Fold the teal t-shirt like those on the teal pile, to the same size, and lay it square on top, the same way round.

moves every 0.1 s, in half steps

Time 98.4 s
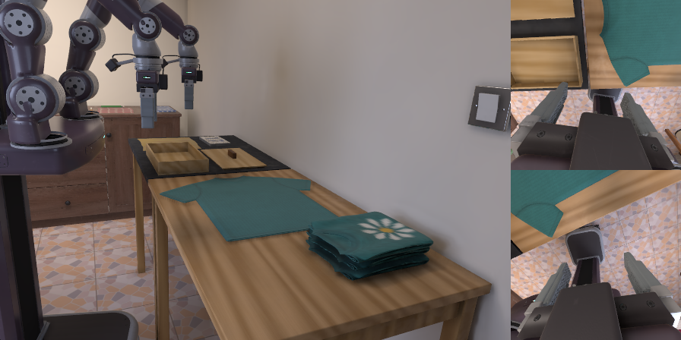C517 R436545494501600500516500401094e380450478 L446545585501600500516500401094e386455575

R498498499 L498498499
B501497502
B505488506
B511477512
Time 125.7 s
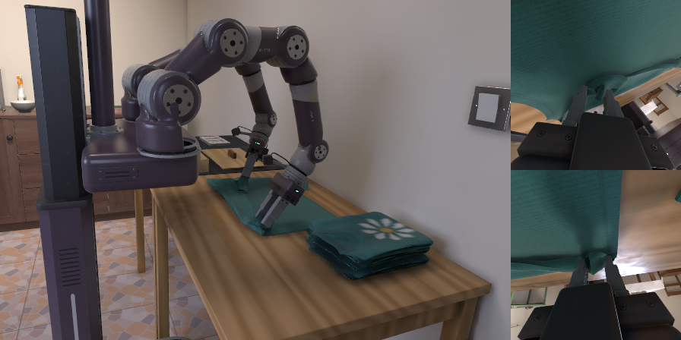C517 R511604484448583480537500407031e516495480 L498601567472581449510449414031e484496576

R520488509505500487505 L524488515504498495504
R525484508505500487500 L525484517504496495500
R527482509504500484500 L523482516504496495500
R527480509505500483500 L521480513505494493500
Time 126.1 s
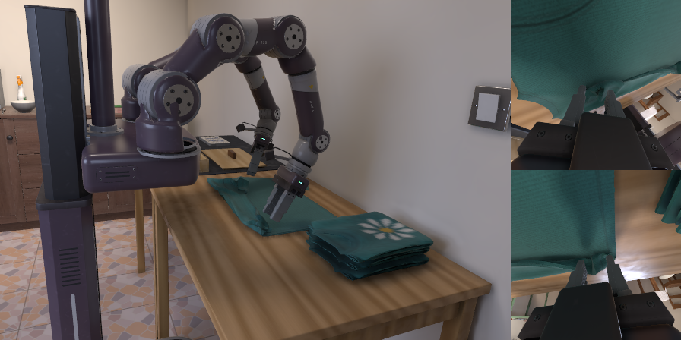C517 R517601486458589483537500407036e514489479 L503598571476584451510452413035e483495576

R522476509508500482500 L517476511508492490500
R520470509509500478500 L513470510510490491500
R520466509509500478500 L511466509510488491500
R520462509509500478500 L511464509508488490500
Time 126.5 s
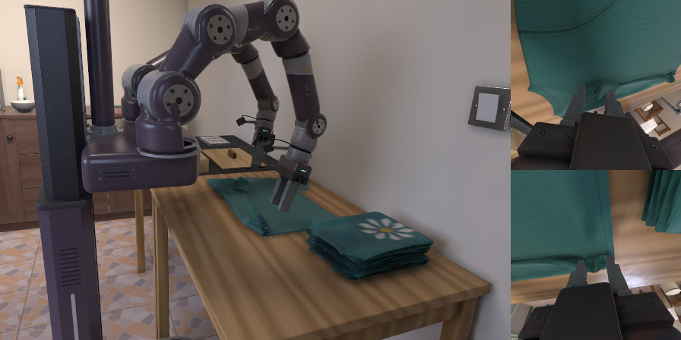C517 R522594489473596490537500407036e509481477 L507592573486588455514457411035e480488574

R520460509509500480500 L510462508508490492500
R518458508508498482500 L508458506509490493500
R517460507505498483500 L507460505508492492500
R509476504505500489500 L503476503504496495500
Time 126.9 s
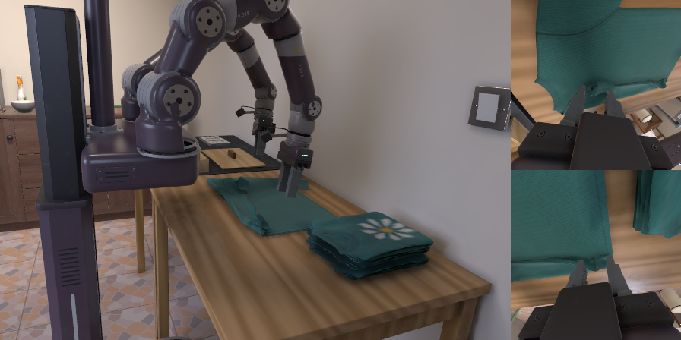C517 R526586491487599495538500407036e503472473 L509584575494591460518462409035e476479572

R502492501
L498498499
hold
L499498497
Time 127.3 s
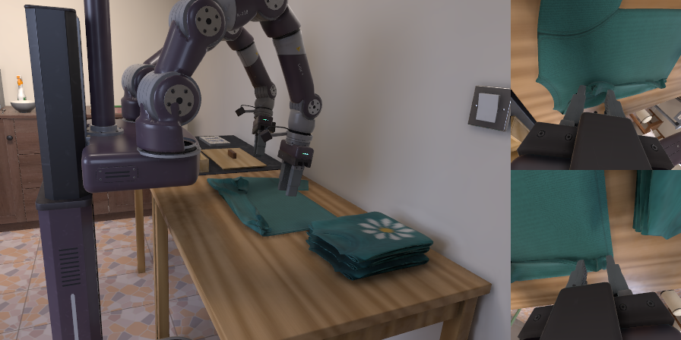C517 R526586491487599496538501407036e502471473 L509584575494591460518462409035e475478572

L502498494500498500500
L509496489498494495500
L519496482496490490500
L529494473495486487500
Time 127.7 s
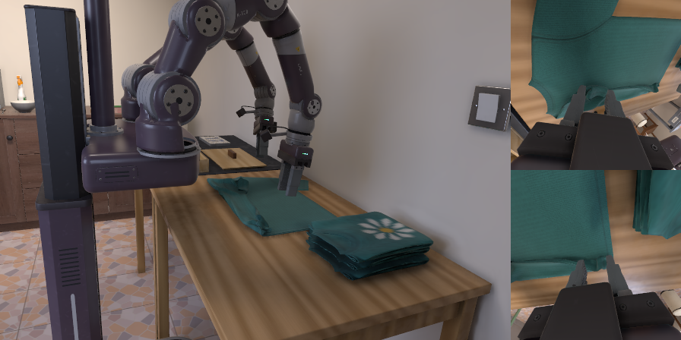C517 R526586491487599496538501407036e502471473 L512583572501591458522459411035e475478571

L538492466492480484500
R499498497 L547490466491474481500
L553490468492468477500
L555488473494462478500
